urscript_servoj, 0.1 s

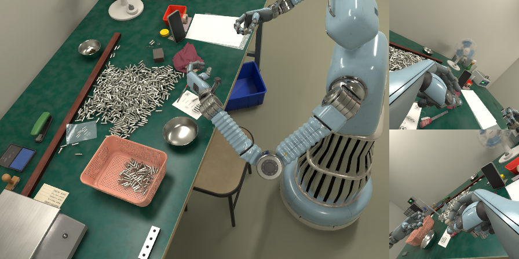R joints 59 103 -74 111 41 36 129, 533 -213 954, -16 98 -13, 99 16 -4, 9, tips 16 77 126, 25 103 126, 7 102 126, -9 65 58, -22 62 51. L joints 44 49 -9 98 98 -48 43, 625 78 978, -27 -92 -28, -96 27 2, 18, tips 16 -72 126, 25 -106 127, 7 -106 127, -9 -63 72, -20 -61 63. Torso joints 254. Camera 213 1018 1996, 28 -51 -81, -93 -35 -10
servoj([1.0346, 1.7945, -1.2961, 1.9350, 0.7231, 0.6215, 2.2477]) # right
rq_move(234) # right
set_thumb([0.016, 0.077, 0.126]) # right
set_index([0.025, 0.103, 0.126]) # right
set_middle([0.007, 0.102, 0.126]) # right
set_ring([-0.009, 0.065, 0.058]) # right
set_little([-0.022, 0.062, 0.051]) # right
servoj([0.7732, 0.8626, -0.1638, 1.7178, 1.7089, -0.8318, 0.7452]) # left
rq_move(213) # left
set_thumb([0.016, -0.072, 0.126]) # left
set_index([0.025, -0.106, 0.127]) # left
set_middle([0.007, -0.106, 0.127]) # left
set_ring([-0.009, -0.063, 0.072]) # left
set_little([-0.020, -0.061, 0.063]) # left
set_torso([0.254])

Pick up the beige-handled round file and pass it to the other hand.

servoj([1.0512, 1.6068, -1.2603, 1.8250, 0.7842, 0.6075, 2.2247]) # right
rq_move(255) # right
set_thumb([0.017, 0.084, 0.124]) # right
set_index([0.024, 0.098, 0.125]) # right
set_middle([0.006, 0.098, 0.126]) # right
set_ring([-0.010, 0.065, 0.058]) # right
set_little([-0.021, 0.062, 0.051]) # right
servoj([0.7831, 0.7455, -0.2274, 1.7192, 1.5898, -0.6749, 0.8687]) # left
set_thumb([0.017, -0.072, 0.126]) # left
